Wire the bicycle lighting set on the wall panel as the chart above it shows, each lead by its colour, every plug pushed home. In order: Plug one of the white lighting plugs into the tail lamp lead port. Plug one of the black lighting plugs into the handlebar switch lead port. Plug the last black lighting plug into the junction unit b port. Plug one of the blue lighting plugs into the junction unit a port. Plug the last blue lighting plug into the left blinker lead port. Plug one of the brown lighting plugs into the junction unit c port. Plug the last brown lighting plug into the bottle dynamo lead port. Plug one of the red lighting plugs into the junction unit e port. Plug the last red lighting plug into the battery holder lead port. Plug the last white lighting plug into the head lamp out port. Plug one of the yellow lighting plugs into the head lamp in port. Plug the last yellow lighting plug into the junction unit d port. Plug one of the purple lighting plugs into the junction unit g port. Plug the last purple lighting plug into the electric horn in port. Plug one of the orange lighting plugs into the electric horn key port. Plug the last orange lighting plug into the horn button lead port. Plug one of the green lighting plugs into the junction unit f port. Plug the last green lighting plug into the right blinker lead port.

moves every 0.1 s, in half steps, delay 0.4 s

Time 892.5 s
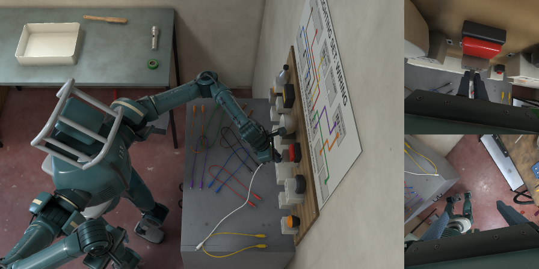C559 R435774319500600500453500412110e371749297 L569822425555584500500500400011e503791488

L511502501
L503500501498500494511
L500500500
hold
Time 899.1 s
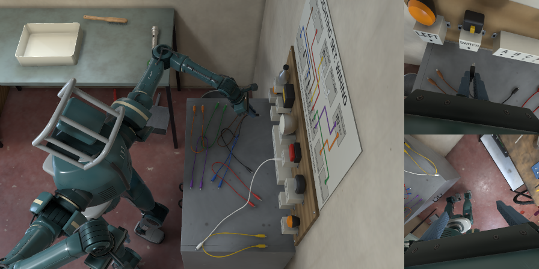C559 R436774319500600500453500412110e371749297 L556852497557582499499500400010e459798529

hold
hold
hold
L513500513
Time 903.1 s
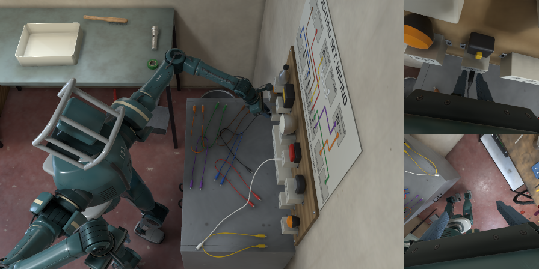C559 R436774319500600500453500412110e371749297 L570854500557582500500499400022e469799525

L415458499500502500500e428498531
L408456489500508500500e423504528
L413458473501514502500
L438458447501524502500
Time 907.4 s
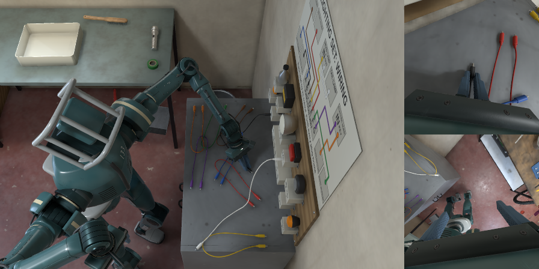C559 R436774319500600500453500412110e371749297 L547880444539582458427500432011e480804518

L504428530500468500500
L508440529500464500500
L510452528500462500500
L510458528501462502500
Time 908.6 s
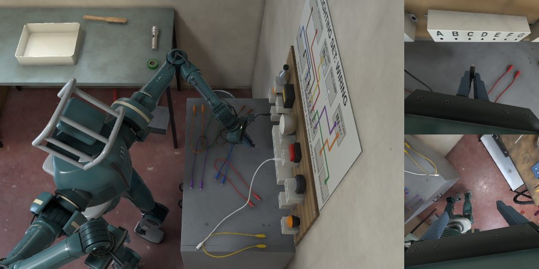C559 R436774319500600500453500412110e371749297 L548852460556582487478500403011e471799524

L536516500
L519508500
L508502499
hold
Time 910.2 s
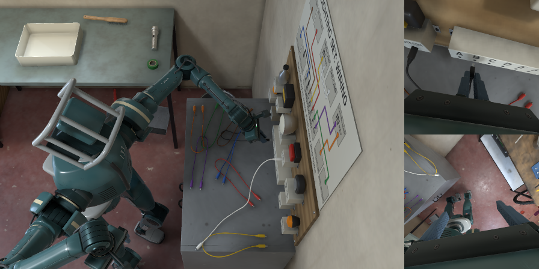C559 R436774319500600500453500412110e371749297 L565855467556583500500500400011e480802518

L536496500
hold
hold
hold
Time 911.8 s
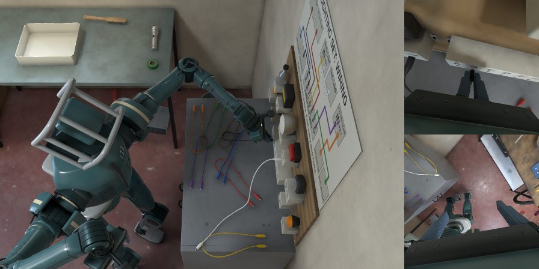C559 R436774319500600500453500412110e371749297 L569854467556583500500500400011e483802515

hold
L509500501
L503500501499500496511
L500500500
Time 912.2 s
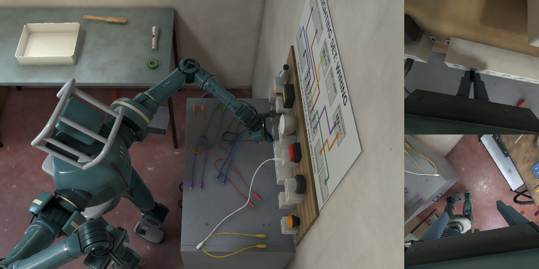C559 R436774319500600500453500412110e371749297 L570855467556583500500500400011e484802515

hold
hold
L496498501
L481484500
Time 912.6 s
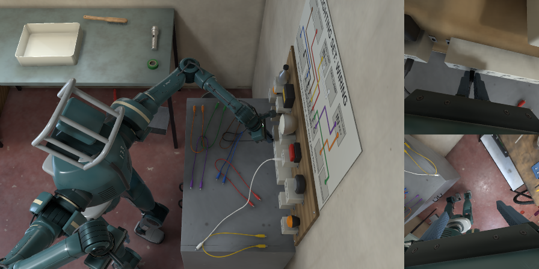C559 R436774319499600500453500412110e371749297 L571854467557582500500499400020e483802516

L460464501500502500500
L430446499500512500500
L407440494502524499500
L398446486502540499500
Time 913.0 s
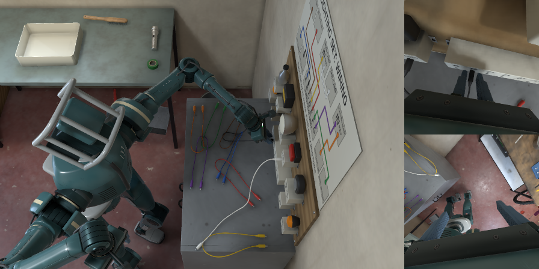C559 R436774319499600500453500412110e371749297 L569854467557582500500500400022e482802517

L401456477500556500500
L417468473500564500500
L435478471500566500503e453498522
L450488473500566500500e468504513
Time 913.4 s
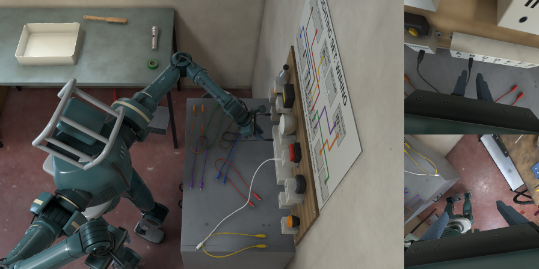C559 R436774319499600500453500412110e371749297 L554843465557582493488500401022e470798525

L459498474500566500500
L466508476500566500500
L468514475500566500500
L468524475500566500500
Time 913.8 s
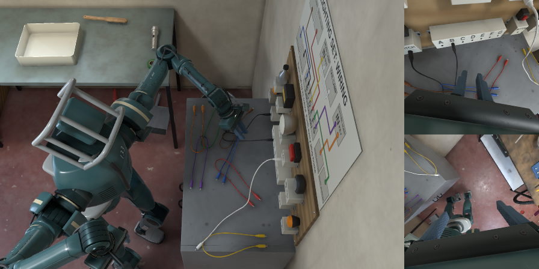C559 R436774319499600500453500412110e371749297 L539837460550582472451501413023e460797529

L467532477500566500500
L468542479500566500500
L468548479500568500500
L468558481502568499500
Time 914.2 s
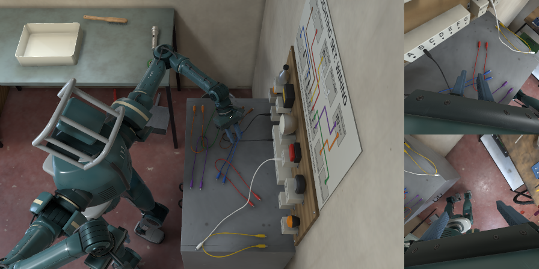C559 R436774319500600500453500412110e371749297 L531839454528582450413500451025e459797529

L468566479501566497500
L465578472499560498500
L463584466500552500503
L466572461500536500500
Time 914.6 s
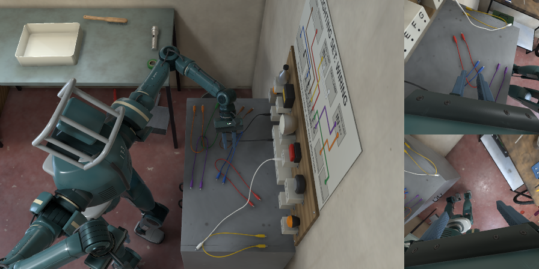C559 R436774319500600500453500412110e371749297 L524848449501582442400499498025e467798526

L473554463499520498500
L482532472
L490516484500502500500
hold
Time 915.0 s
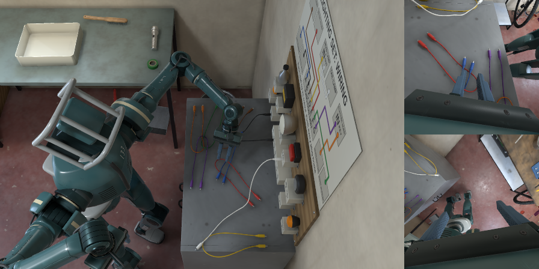C559 R436774319500600500453500412110e371749297 L517864442477582447408499538028e477802520

hold
hold
L502518495500496500494
L503534490500492500500
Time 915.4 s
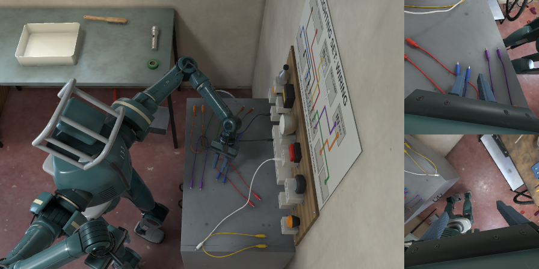C559 R436774319500600500453500412110e371749297 L514870437475582448410500544028e480803518

L501540491
L501534497
L500526500
L500518500
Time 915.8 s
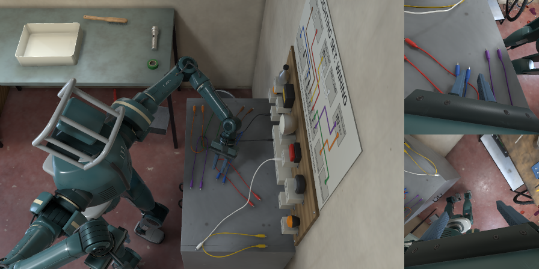C559 R436774319500600500453500412110e371749297 L514873436475582448409500542023e481804517

hold
hold
hold
L500502500500500500478
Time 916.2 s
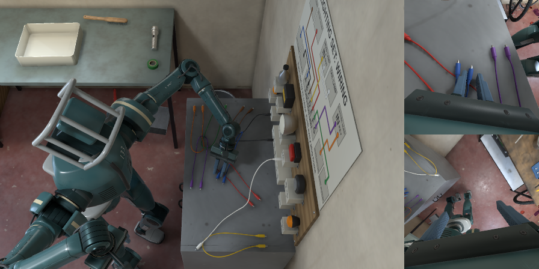C559 R436774319500600500453500412110e371749297 L514879436476582447409500540022e482805516

hold
hold
hold
hold
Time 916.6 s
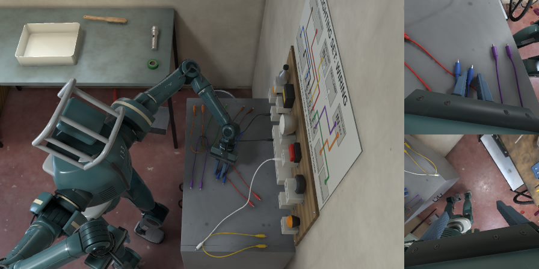C559 R436774319500600500453500412110e371749297 L514880436476582447409499541017e482805516

hold
L499480490500494500500
L495458474500490500500
L490442446500482500500e504484501
L484438423500474500500
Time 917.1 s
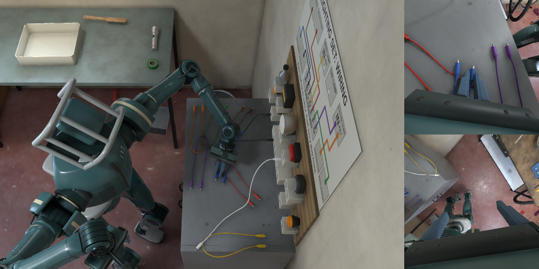C559 R436774319500600500453500412110e371749297 L514880436476582447409499540011e482805516

L479438408498468501500
L480440403496464501500
L486430410494462502500
L494416420494462502500
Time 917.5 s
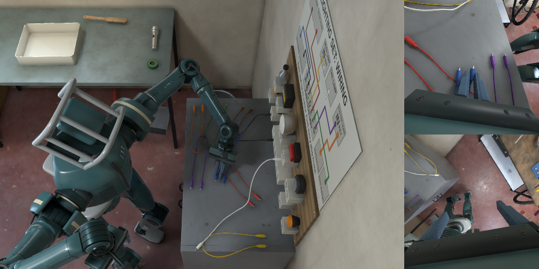C559 R436774319499600500453499412110e371749297 L513871428482582445405500531011e483803516

L501406430492462503500
L505400439491464503500
L507398447490464501500e524470466
L510394454491462499500e526464464
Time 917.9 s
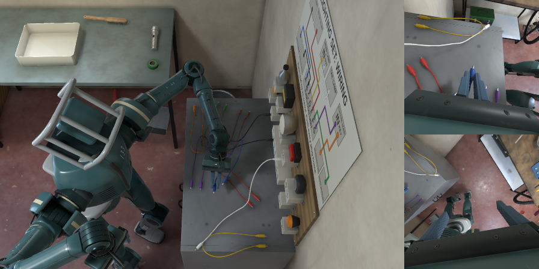C559 R436774319499600500453499412110e371749297 L511857408497581441400500505011e489802510

L513390470489462498500e516464473
L514386485489462498500e509464484
L516384499488464496500e504464488
L517384507488464496500e501458489
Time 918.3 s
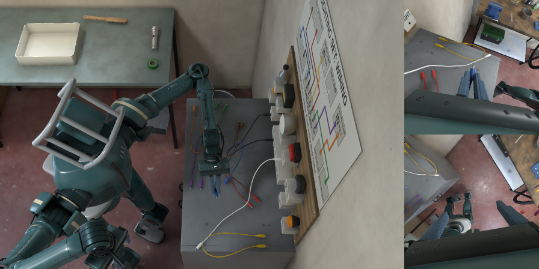C559 R436774319499600500453499412110e371749297 L512839397511577438402500482011e494798505

L518384511489464493500e502458487
L519384513489464493500e502454480
L517384513489464491500
L516384516490466491500
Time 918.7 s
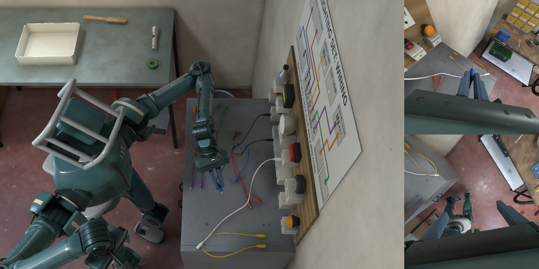C559 R436774319499600500453499412110e371749297 L516812393533571438412500453011e496788500

L515388520492468490500
L512392523492472490500
L511396526492476490500e489452485
L510398528492478490500
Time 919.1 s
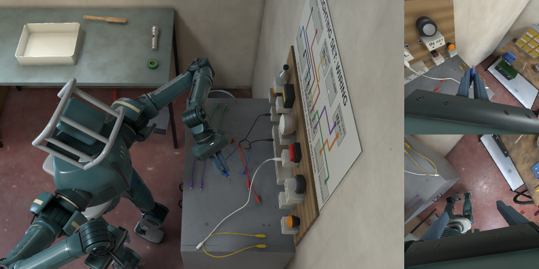C559 R436774319499600500453499412110e371749297 L519790396550564442425499434011e497781497

L508396529492478490500
L508396529492478490500
L508400529494480489500
L507408527494480489500e482456483
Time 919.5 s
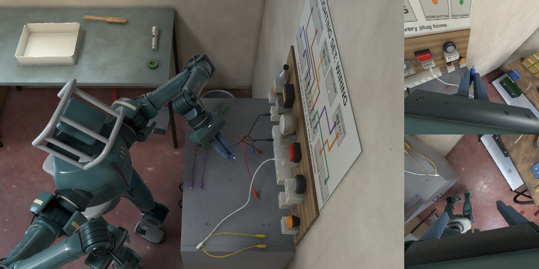C559 R436774319499600500453499412110e371749297 L521767401565558451440500420011e496771493

L506422523494484489500e481462487
L504442518497488492500
L503470509499494496500
L501490504
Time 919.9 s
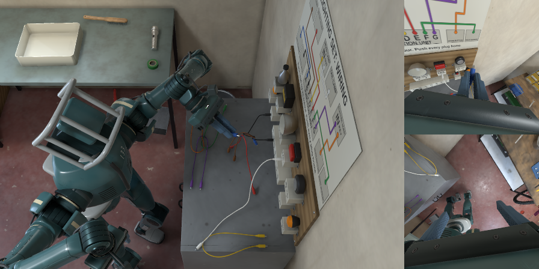C559 R436774319499600500453499412110e371749297 L522746408576551459453499412011e493762489

hold
hold
hold
L499500498502498499500
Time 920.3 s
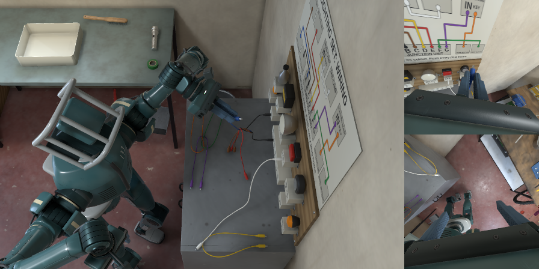C559 R436774319500600500453500412110e371749297 L523733412581546465460499408011e490756486

hold
L499496498500500500500
L499492496
L498488494
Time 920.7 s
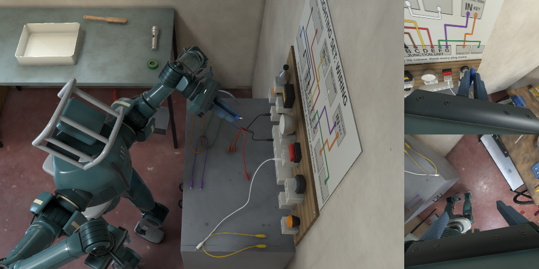C559 R436774319500600500453500412110e371749297 L523733412582546465461499408011e490756487

L497488492
L498490494
L496490495
L496490495
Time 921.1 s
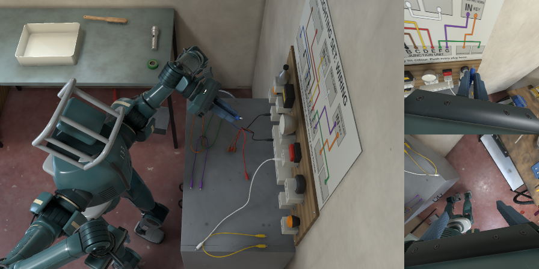C559 R436774319499600500453499412110e371749297 L523732411582546465461500408011e490755485

L498488494
L498488494
L496488495
L496490495
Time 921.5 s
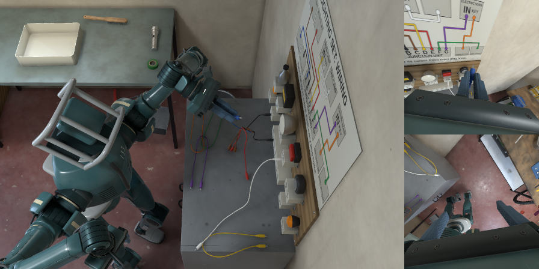C559 R436774319499600500453499412110e371749297 L522730410582546465461500408011e490754483

L498488494
L498488494
L496488495
L496490495
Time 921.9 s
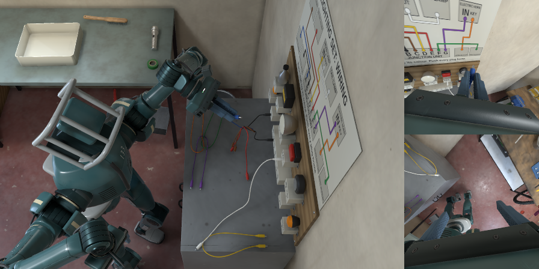C559 R436774319499600500453500412110e371749297 L522728409582546465461500408011e489752482

L498490494
L498490494
L498490494
L498490494
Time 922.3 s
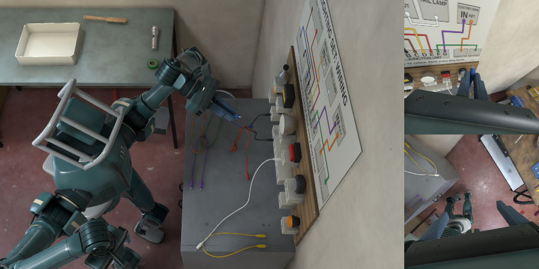C559 R436774319499600500453500412110e371749297 L521725408582546465461500408011e489751480

L498490494
L498490494
L497488497
L497488497
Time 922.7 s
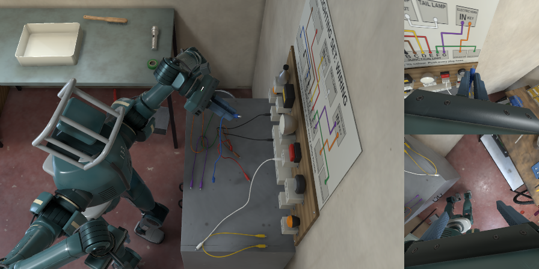C559 R436774319499600500453500412110e371749297 L521723407582546465461499408011e488749478

L496490495
L498490494
L498490494
L498488494
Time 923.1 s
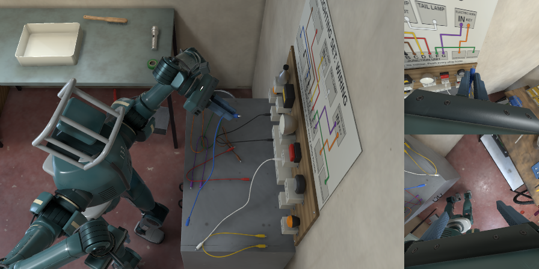C559 R436774319499600500453500412110e371749297 L520721406582546465461500408011e488748477

L498488494
L498490494
L498490494499498498500
L498490494
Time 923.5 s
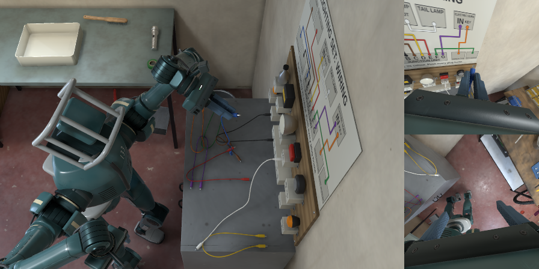C559 R436774319499600500453500412110e371749297 L520719405582546465461500408011e487746475

L496490495
L496488495
L498488494
L498488494
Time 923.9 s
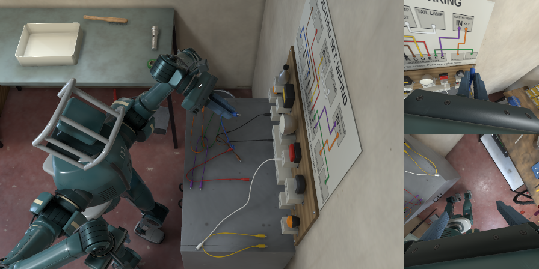C559 R436774319499600500453500412110e371749297 L520717403582546465461500408011e486745473

L498490494
L497490497
L497490497e490490497
L499488496
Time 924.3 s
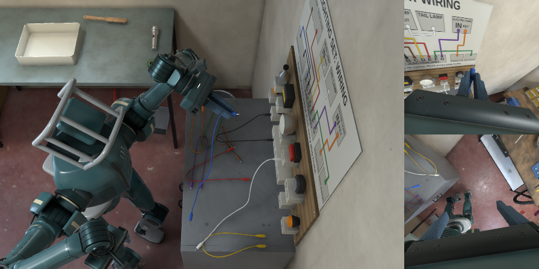C559 R436774319500600500453500412110e371749297 L519715402582546466461500408011e485744471

L498490494
L497490492
L498490494
L497492497
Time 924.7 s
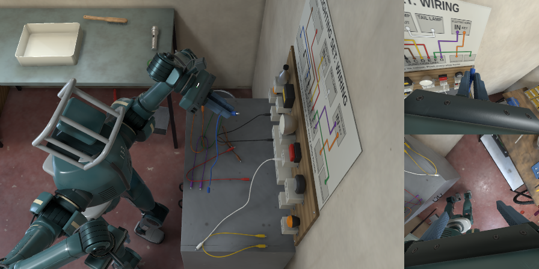C559 R436774319499600500453500412110e371749297 L518712401582546466462500408011e483742470

hold
L500500500
hold
hold
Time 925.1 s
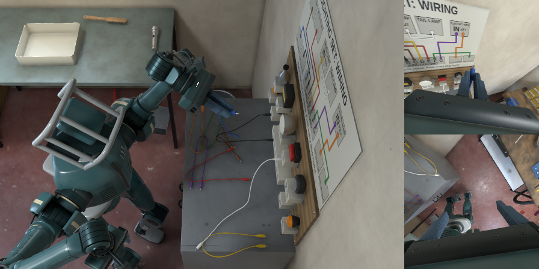C559 R436774319499600500453500412110e371749297 L518711400582546465461500408011e483741468

hold
hold
hold
hold
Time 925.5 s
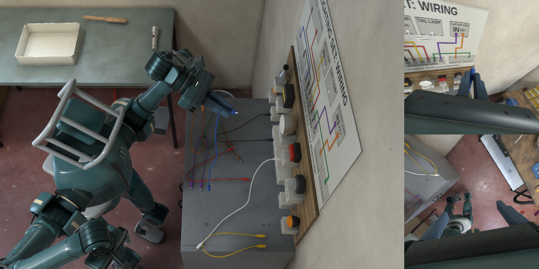C559 R436774319500600500453500412110e371749297 L518710400582545465461500408011e482741468

hold
hold
hold
hold
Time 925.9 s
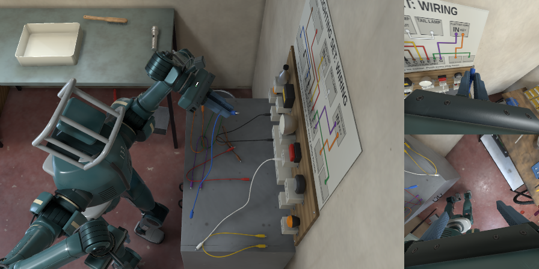C559 R436774319500600500453500412110e371749297 L518710400582546465461500408011e483741468

hold
hold
hold
hold
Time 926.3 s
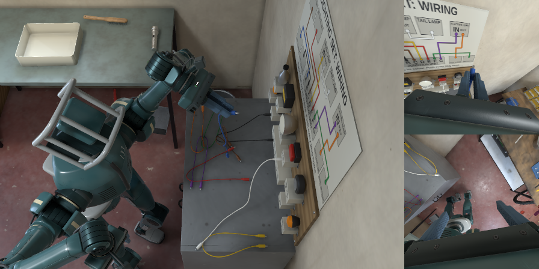C559 R436774319500600500453500412110e371749297 L518710400582546465461500408011e483741468

hold
hold
hold
hold
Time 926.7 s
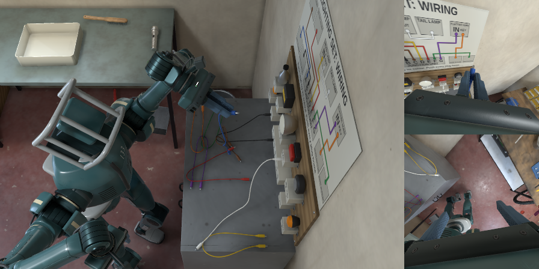C559 R436774319500600500453500412110e371749297 L518710400582546465461500408011e483741468

hold
hold
hold
hold
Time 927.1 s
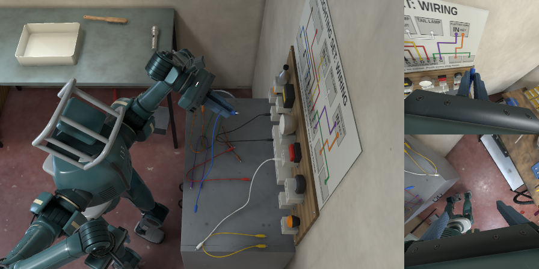C559 R436774319500600500453500412110e371749297 L518710400582546465461500408011e483741468

hold
hold
hold
hold
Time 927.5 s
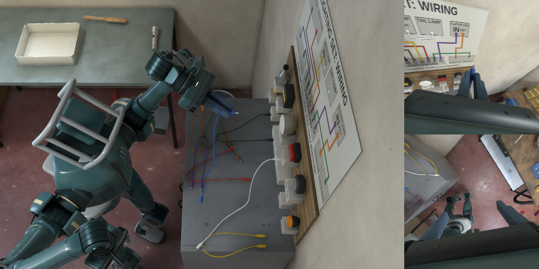C559 R436774319500600500453500412110e371749297 L518710400582546465461500408011e483741468

hold
hold
hold
hold
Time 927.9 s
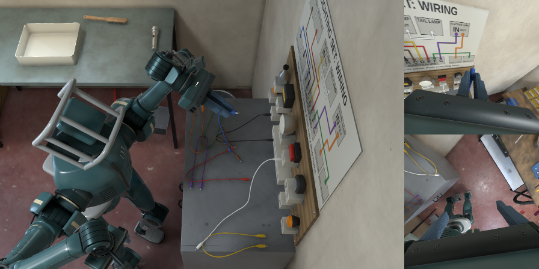C559 R436774319500600500453500412110e371749297 L518710400582546465461500408011e483741468

hold
hold
hold
hold
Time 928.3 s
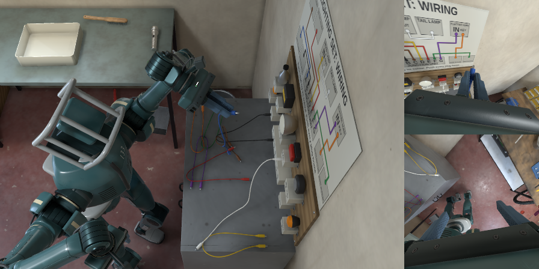C559 R436774319500600500453500412110e371749297 L518710400582546465461500408011e483741468

hold
hold
hold
hold
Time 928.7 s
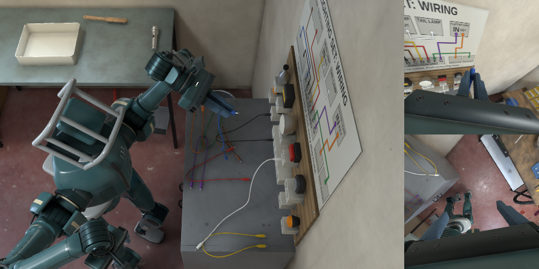C559 R436774319500600500453500412110e371749297 L518710400582546465461500408011e483741468

hold
hold
hold
hold
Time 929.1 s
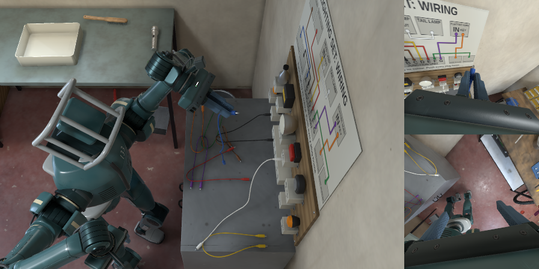C559 R436774319500600500453500412110e371749297 L518710400582546465461500408011e483741468

L505526502
L508556506
L515588507501502502500
L518608511e536554551
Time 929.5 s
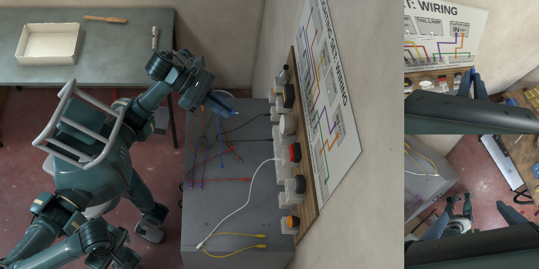C559 R436774319500600500453500412110e371749297 L518710400582546465461500408011e483741468

L520622510e534560556
L518626511e531564553
L519628513e527566548
L520626516501500504500e521566548
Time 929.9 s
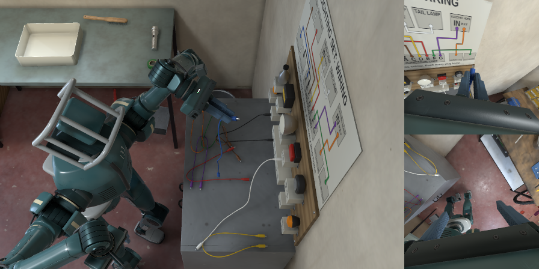C559 R436774319500600500453500412110e371749297 L520720401582545465461500408011e487746473

L523622530502498506500e511564551
L526618544503494509500e502562556
L526610559505492513500
L530604570505490515500
